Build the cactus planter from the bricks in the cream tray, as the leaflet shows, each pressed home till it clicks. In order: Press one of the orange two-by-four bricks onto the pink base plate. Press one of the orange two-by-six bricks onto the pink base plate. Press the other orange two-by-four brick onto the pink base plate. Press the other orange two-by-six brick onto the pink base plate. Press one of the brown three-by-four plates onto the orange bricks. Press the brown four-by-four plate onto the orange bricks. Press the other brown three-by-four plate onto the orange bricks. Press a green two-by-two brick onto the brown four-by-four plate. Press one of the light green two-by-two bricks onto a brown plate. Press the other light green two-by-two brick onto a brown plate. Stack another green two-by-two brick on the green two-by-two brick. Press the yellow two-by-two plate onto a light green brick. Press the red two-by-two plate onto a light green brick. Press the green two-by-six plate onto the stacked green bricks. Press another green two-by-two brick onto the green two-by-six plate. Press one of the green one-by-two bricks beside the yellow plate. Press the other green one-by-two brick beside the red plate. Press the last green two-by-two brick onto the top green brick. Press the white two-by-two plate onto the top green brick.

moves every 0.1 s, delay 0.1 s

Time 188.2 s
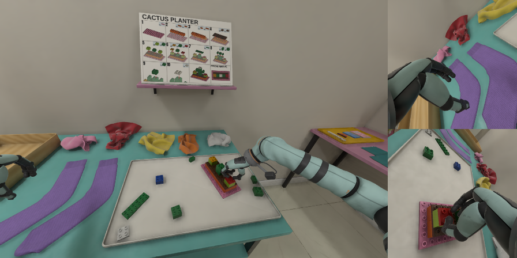C530 R545608337500600500404500526004t515527590i515552592m506536562e618569280 L394578302500600500532500405053t513494604i518428606m503428605e375522211 E485518

R497491498t499491500i499508500
R490487497500501500500t498486501i498513500
R477491494500502500500i498512500
R463496491500503500500t499492500
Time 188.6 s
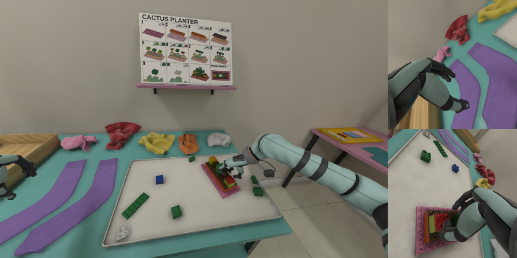C530 R542604336500600500404500527019t514517591i514562592m506537562e617567281 L394578303500600500532500405053t513494604i518428606m503428605e375522211 E485518

R451498489500504500500
R444498488500505501500
R441498487501506501500
R441498486501506500500
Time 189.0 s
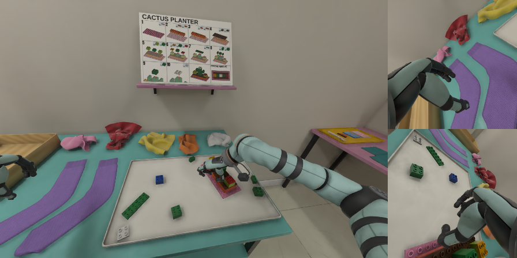C530 R520604332500600499406500534027t513512591i513567592m506537562e608570290 L394578302500600500532500405053t513494604i518428606m503428605e376522211 E485518

R441498486500505500500
R442499487500505501500e451512522
R442501487501505501500e448513518
R441504486501505501500
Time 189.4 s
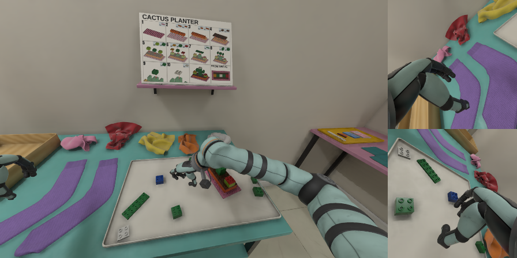C530 R494604326501600499409501541027t513512591i513567592m506537562e589574301 L394578302500600500532500405053t513494604i518428606m503428605e376522211 E485518

R441508486501505501500
R443510487500505501500
R447512488500505501500
R454512489501505501500
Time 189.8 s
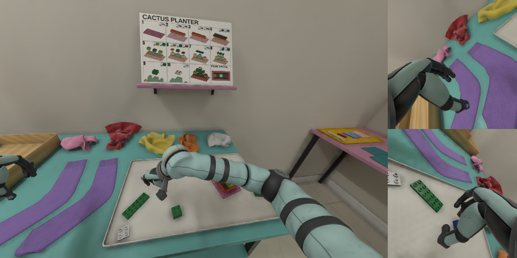C530 R469608321501600499412501548027t513512591i513567592m506537562e565578307 L394578302500600500532500405053t513494604i518428606m503428605e376522211 E485518

R468508492
R482504495501502501500
R493501497
hold
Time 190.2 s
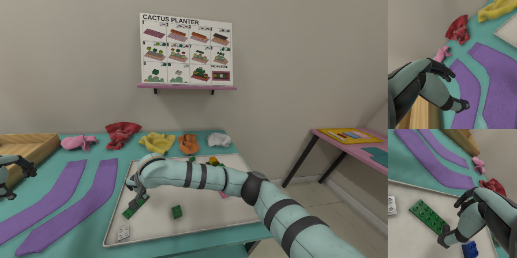C530 R456612319500600500415500552027t513512591i513567592m506537562e550579306 L395578302500600500532500405053t513494604i518428606m503428605e376522211 E485518

hold
L501498499
R501502498
R501510493
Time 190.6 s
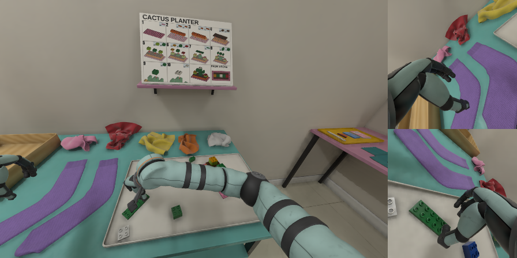C530 R456612318500600500415500552027t513512591i513567592m506537562e549580305 L394578302500600500532500405053t513494604i518428606m503428605e376522211 E485518

R501517490499500500500
R501521494
R501520498
R501514499
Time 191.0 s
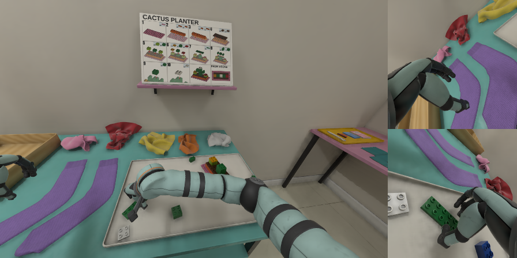C530 R456621316500600499415500552027t513512591i513567592m506537562e550584304 L394578302500600500532500405053t513494604i518428606m503428605e376522211 E485518

R501508499
R502505499
R502503499
hold
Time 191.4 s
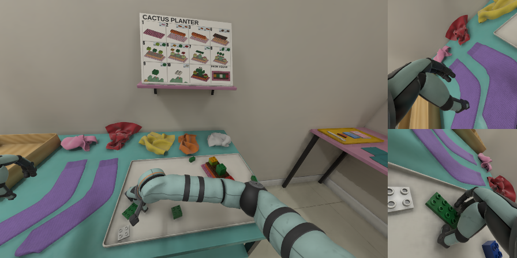C530 R455624316500600500415500552027t513512591i513567591m506537562e550587303 L394578303500600500532500405053t513494604i518428606m503428605e376522211 E485518

R501503500
Ri500499501
hold
Rt500504500i500496501
Rt501505500i501495501
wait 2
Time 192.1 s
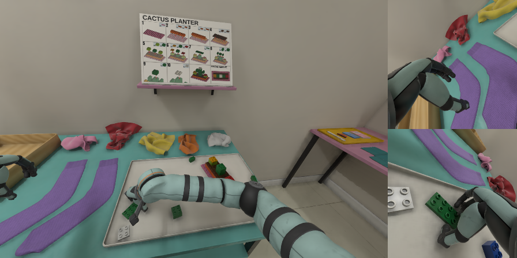C530 R455624316499600500415500552026t513513590i513566591m506537562e550587303 L394578303500600500532500405053t513494604i518428606m503428605e376522211 E485518

Rt500502500i500495500
hold
Rt499496500
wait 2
Ri501496501
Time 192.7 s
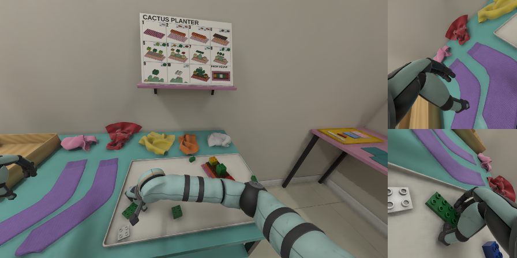C530 R455624316499600500415500552022t513515590i513564591m506537562e550587303 L394578303500600500532500405053t513494604i518428606m503428605e376522211 E485518

Rt500501500i500497500
Rt500507499i501491498m500500498
Rt501513497i502486495m500500497
Rt501514497i502485496
Rt502514497i502488497m500500497
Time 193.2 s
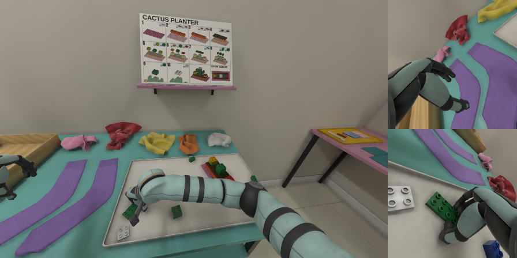C530 R455624316500600500415500552017t513518589i514558589m506537560e550587303 L394578303500600500532500405053t513494604i518428606m503428605e376522211 E485518

R501501500i502488496m500500497
R501501500t502515496i502487495
R501499500m500500497
R501496500
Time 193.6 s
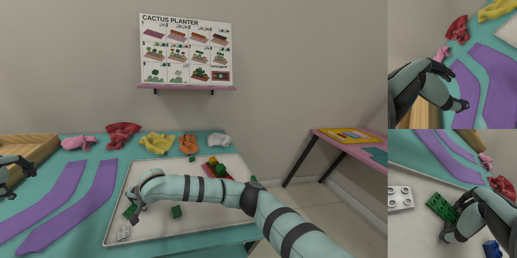C530 R455624316500600499415500552017t513518590i514558590m506537557e550587303 L394578303500600500532500405053t513494604i518428606m503428605e376522211 E485518

R501493500
R501490499m500500498
R502490499
R504490500500499500500
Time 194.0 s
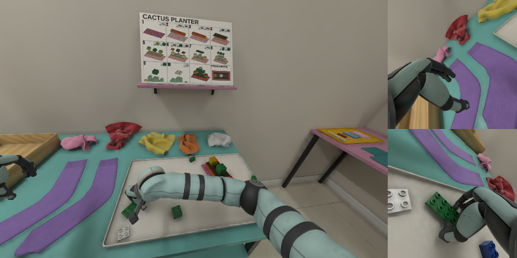C530 R456622316500600499415500552016t514519591i514558591m506537554e550586303 L394578302500600500532500405053t513494604i518428606m503428605e376522211 E485518

R512487504500496500500m500501499
R524483509500492500500
R539481516500487500500
R550481521500483500500
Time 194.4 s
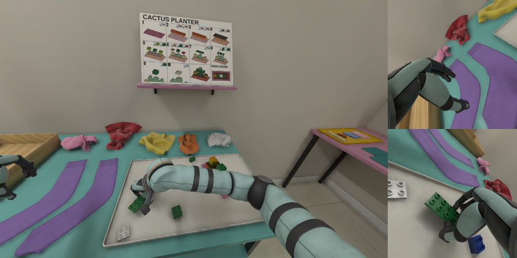C530 R463616319500600500410500544017t514519591i514558591m506538553e556583305 L395578302500600500532500405053t513494604i518428606m503428605e376522211 E485518

R556480523500481500500
R559480524500480500500e546489496
R559480525499480500500e540489494
R558481525499480499500e533488494
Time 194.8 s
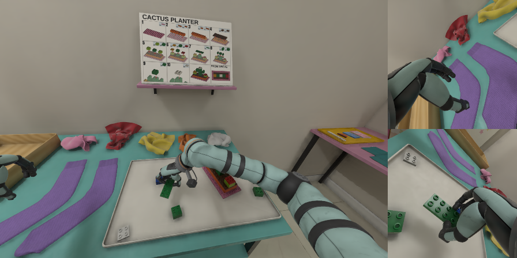C530 R487608329500600501401500517017t514519591i514558591m506538553e576577305 L394578302500600500532500405053t513494604i518428606m503428605e376522211 E485518

R559482524499480499500
R559486524499480500500
R559490525500479500500
R558495524500480499500t500515494
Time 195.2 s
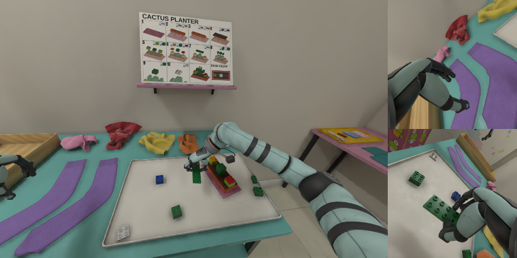C530 R512601340499600500401500487016t514519591i514558591m506538553e590572301 L394577302500600500532500405053t513494604i518428606m503428605e376522211 E485518

R555498523500481499500
R548499520500483499500
R535499514499488499500
R521499508500493499500
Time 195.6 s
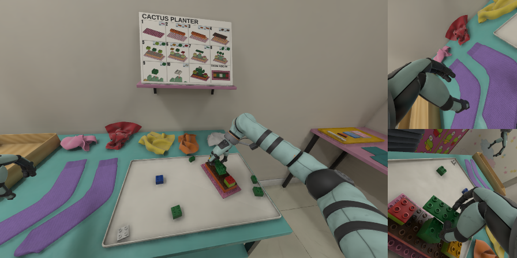C530 R534601349499600500408500462016t513519591i514558591m506538553e593568300 L394577302500600500532500405053t513494604i518428606m503428605e375522210 E485518

R510499503
R503498500500499499500
hold
hold
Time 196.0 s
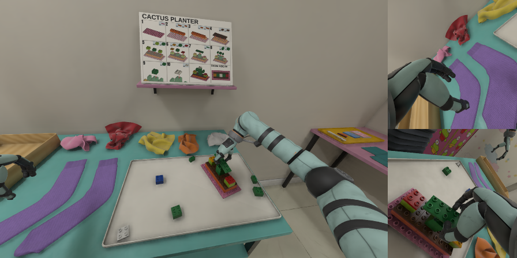C530 R538601351500600500410500457016t513519591i514558591m506538553e593567301 L394577302500600500532500405053t513494604i518428606m503428605e375522210 E485518

hold
R500500498502501496500
R499502497503501493500
R499505497
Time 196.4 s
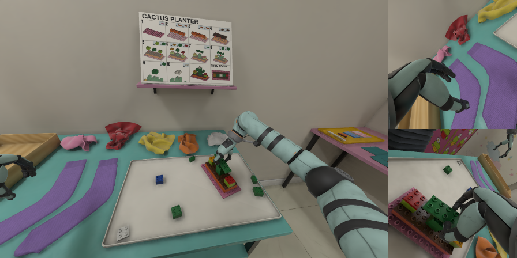C530 R538601351504600502409505458016t513519591i514558591m506538553e593567301 L394577302500600500532500405053t513494604i518428606m503428605e375522210 E485518

R500506498501500499500
R501505499
R501504499
R501502499
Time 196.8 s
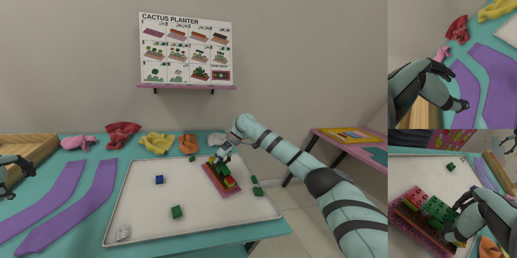C530 R538604350507600503409507458017t513519591i514558591m506538553e593568301 L394577302500600500532500405053t513494604i518428606m503428605e375522210 E485518

R501501499
hold
R500500500
hold
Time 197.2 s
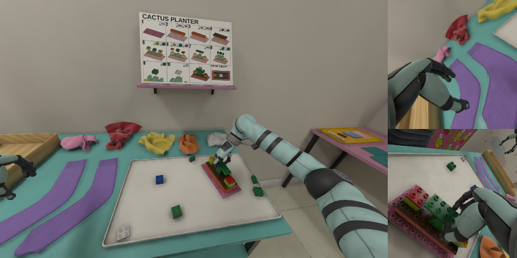C530 R538605351507600503409507458016t513519591i514558591m506538553e593568301 L394578302500600500532500405053t513494604i518428606m503428605e376522211 E485518

R499500499
R499500498
R500500497
R501502498
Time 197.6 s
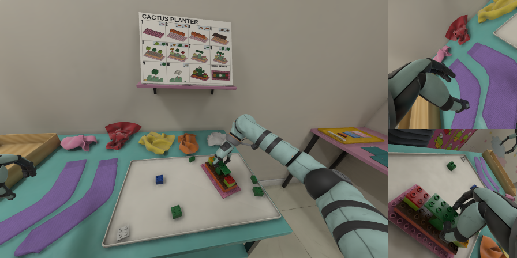C530 R537605351507600503409507458017t513519591i514558591m506538553e593568301 L394578302500600500532500405053t513494604i518428606m503428605e375522211 E485518

R501504498
R501506499
R501508499
hold
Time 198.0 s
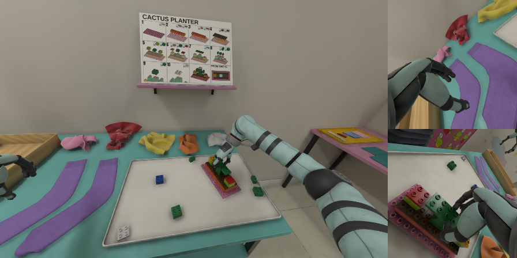C530 R538606351506600503409507458017t513519591i514559591m506538553e593569301 L394578302500600500532500405053t513494604i518428606m503428605e376522211 E485518

R500506499
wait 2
R501502499t501507498i501493498
R501498499t500501500i500499500
R501497500t500499500i500501500
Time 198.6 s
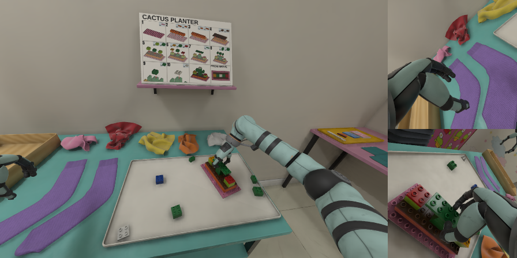C530 R538606351507600503409507458017t513519590i514559591m506538553e593569301 L394578303500600500532500405053t513494604i518428606m503428605e376522211 E485518

R501495499t500498500i500502500
R501492498t499497500i500502500
R501490498t499496500i499503500
R500493499t499494500i499507500m500499504
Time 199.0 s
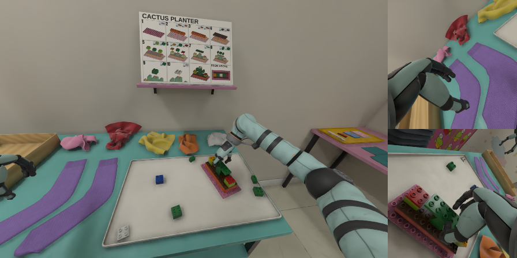C530 R538604350507600503409507458020t513517590i514561591m506538553e593568301 L394577302500600500532500405053t513494604i518428606m503428605e375522210 E485518

Rm500499506
Rm500499506
Rt501498500m500500505
R501497499t501500500m500500504
